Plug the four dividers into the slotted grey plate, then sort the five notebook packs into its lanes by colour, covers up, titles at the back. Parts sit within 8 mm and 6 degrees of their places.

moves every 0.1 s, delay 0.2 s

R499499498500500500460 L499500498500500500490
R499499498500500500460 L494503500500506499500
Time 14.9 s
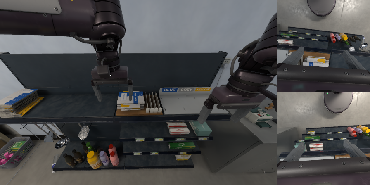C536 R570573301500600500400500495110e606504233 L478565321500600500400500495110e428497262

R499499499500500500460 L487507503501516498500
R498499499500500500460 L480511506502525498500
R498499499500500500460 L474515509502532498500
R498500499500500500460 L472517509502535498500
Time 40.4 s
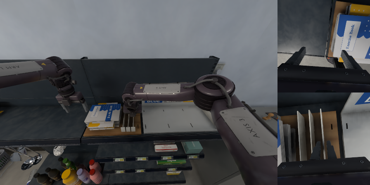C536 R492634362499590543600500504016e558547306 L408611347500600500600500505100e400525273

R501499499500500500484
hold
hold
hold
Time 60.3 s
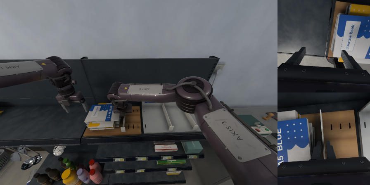C536 R477633361499591542600500504013e543548304 L408611347500600500600500505100e400525273

hold
R502500499500499500487
hold
hold
hold
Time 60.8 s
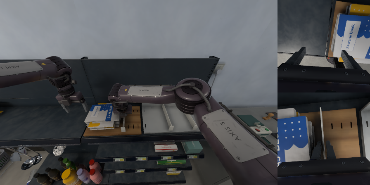C536 R477634362498591542600500505013e543549305 L408611347500600500600500505100e400525273

hold
hold
hold
hold
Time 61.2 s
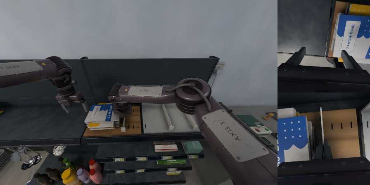C536 R477634362498591542600500505002e544549305 L408611347500600500600500505100e400525273

hold
hold
R503498498
hold
R503499498500500500500
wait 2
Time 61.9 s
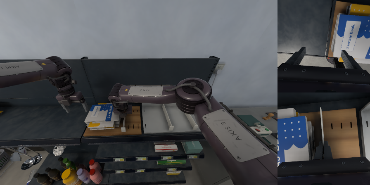C536 R477634361498591542600500504002e544549305 L408611347500600500600500505100e400525273

R503490499 L512499501
R504481498 L522500504
R510479496 L529500506
R518484493e515489500 L533500507500499500500
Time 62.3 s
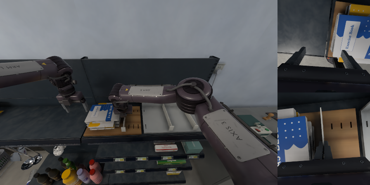C536 R477633361498591542600500504002e545548305 L410611348500600500600500505100e401525273

R534491493e530490501 L534500507
R548498495e542494501 L534500507
R554502497e547498499 L534500508501499500500
R553504499e544499496 L532500507
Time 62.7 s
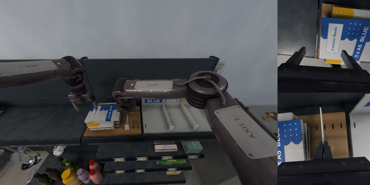C536 R488626360498591542600500504002e559542305 L425611352500600500600500506100e408525280

R541503502e533502496 L527500505
R527500504e520503497 L521500504
R513499502e509500498 L511500502
L503500499
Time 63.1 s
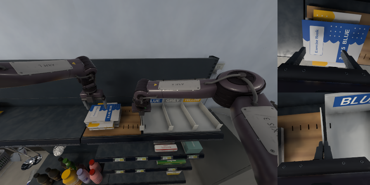C536 R507628360498591542600500504002e574542303 L437612355500600500600500507100e413525284

hold
R500499499
hold
hold
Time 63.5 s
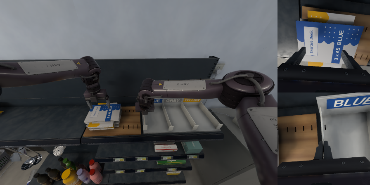C536 R510628361498591542600500504002e576541303 L439612356500600500600500507100e415526285

hold
L502498497
R500499499
hold
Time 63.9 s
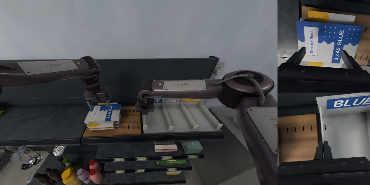C536 R510628361498591542600500504002e575542303 L439612356500600500600500507100e414525285

hold
hold
R505504501
R508509502
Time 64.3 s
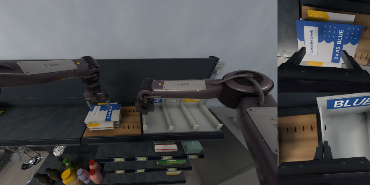C536 R510628361498591542600500504002e575542303 L440612356500600500600500507100e414525285

R507509501
R503507500
R500506499
R500506498
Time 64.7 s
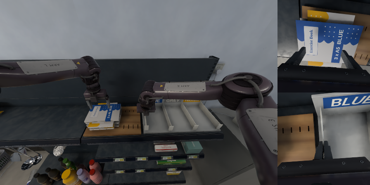C536 R512631362498591542600500504002e576543303 L440612356500600500600500507100e414525285

R500506498
R501505498
R501503499
hold
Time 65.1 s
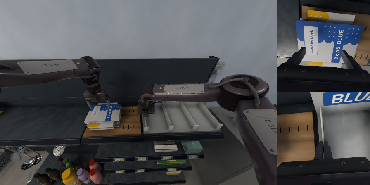C536 R512635362498591542600500504002e576545303 L440612355500600500600500507100e414525285

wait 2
R501501498500501500514
hold
R500501498500500500500
hold
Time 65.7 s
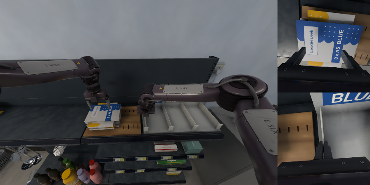C536 R512635362499591542600500504002e576545304 L440612356500600500600500507100e414525285

hold
R501499499
hold
hold
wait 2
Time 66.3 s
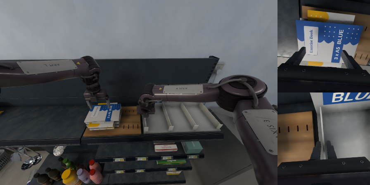C536 R512635362499591542600500504016e576545303 L440612356500600500600500507100e414525285

R500499498
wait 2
R500499499
hold
R501497499 L500501499
R501486498 L500508499
R500473498 L501515498
R496468495502502504500 L501517498
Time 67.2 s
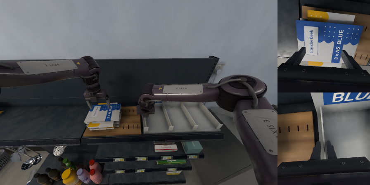C536 R512634362499591542600500504016e576544303 L440612356500600500600500507100e414526285

R492472491503503508500 L501515498
R495483493e510507499 L501508498
Re505521504
Re504528505
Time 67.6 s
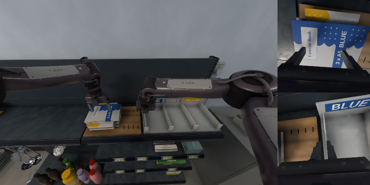C536 R509622360493589545600507501016e581542301 L440620356500600500600500507100e414529286

Re503528504 L500500500
R500500499e502529503
Re499528503
R500499497500500501510e500528502
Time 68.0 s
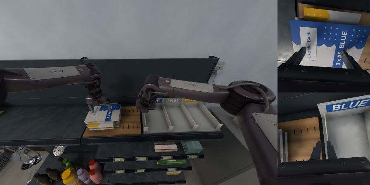C536 R509621360493589545600507501016e582554303 L440620356500600500600500507100e413529286

R492498490503503508500e508519497 L501502497
R480498480507507519500e521507492 L501508498
R473498473509509526500e526512487 L501507498
R471498470509510528500e524522487
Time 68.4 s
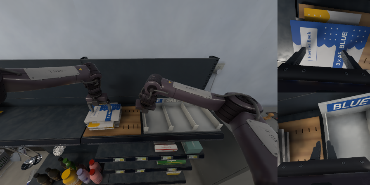C536 R508621358489588546599512500016e584561303 L440620356500600500600500507100e413529286

R471499470509509528500e521527486 L502502497500507500500
R471499472509509528500e519528486 L503502494500518500500e501505502
R476498476508508525500e514525487 L504501493500522500500e500503503
R481498480506506519500e509519489 L504501494500521500500
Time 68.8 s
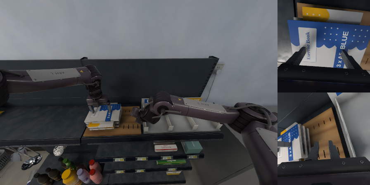C536 R493621345461568563582556490026e597572296 L440622356500600500600500499100e413530287

R483499483505505516500e506512493 L504502494500521500500e501502502
R484499484505505516500e500505499 L504501493500520500500e499505503
R486499485505505515500e493495506 L503501494500518500500
R487499487505504513500e484488513 L503501495500516500500
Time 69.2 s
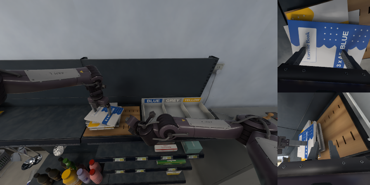C536 R485621336451549572561578488026e599578293 L442622353500600500594500467100e412531287

R488499488504504512500e474486518 L503501494500515500500
R489499488504504513500e461484524 L504501494500516500500
R491500489504504512500e453482522 L503502496500514500500
R495500493503504508500e461489514 L502502496500510500500
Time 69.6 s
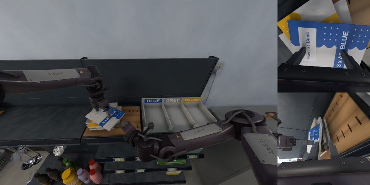C536 R480621331448537577547588490026e592574298 L443622352500600500585500448100e412529286

R496499495502502505500e475496508 L501501496500506500500
R498500495501502504500e481499505 L501501497500505500500e500505503
R499500495501502504500 L502502497500505500500e500506504
R498500495501502504500 L502502497500505500500e501504503
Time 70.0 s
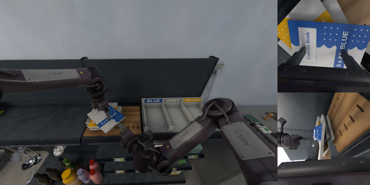C536 R477621328448527581535593492026e576568306 L445622351500600500576500435100e412528286

R497500495502501504500 L502502496500505500500e502504503
R497500494502501503500 L501502496500505500500e502504503
R493501490500500504500e487514499 L501502497500505500500e502504503
R483501481498498506500e511549490 L501502497500505500500
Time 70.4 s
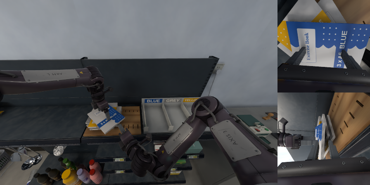C536 R476621327448522583529595493026e563569307 L445622350500600500571500429100e411529286

R483498482498498506500e534576476 L501502497500505500500
R499497496501502504500e543581460 L502502496500505501500
R515500508505505502500e540568453 L503502496500505501500
R514502507505504501500e523540467 L502502496500505500500
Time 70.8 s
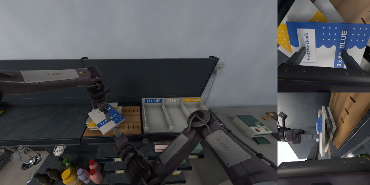C536 R470622321445520581522597491026e569588302 L446622350501600501567500426100e411530286

R504501499503502502500e505518485 L502502496500505500500
R497499496502501504500e496509494 L500502497500505500500
R494500494502502506500e492513492 L500501497500507500500
R490502487504504512500e482528479 L503502495500514501500
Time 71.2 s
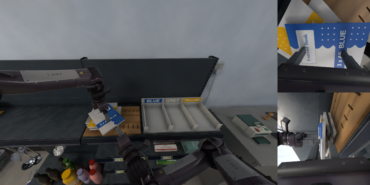C536 R473622323450514585519598495026e577609288 L446622349500600500561500421100e411529286

R488502483505506515500e477535469 L505502493500518501500
R493501487503504510500e485522478 L504501493500512500500
hold
hold
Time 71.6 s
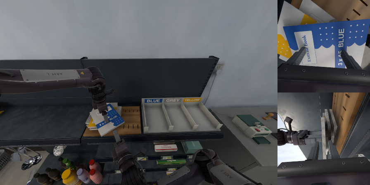C536 R469623319453502588503600499026e571619279 L447622348500600500546500411100e412528285

hold
hold
R500499501500499500500
R502499509501495500500e519491505
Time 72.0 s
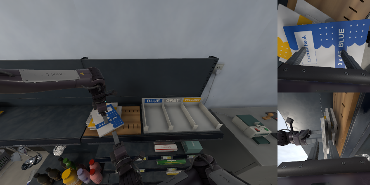C536 R469623318454500589500600500026e570621278 L448622347500600500543500410100e412528285

R503500518501490500500e533484508
R502501522500491500500e528483510
R498500521499494500500
R492500517
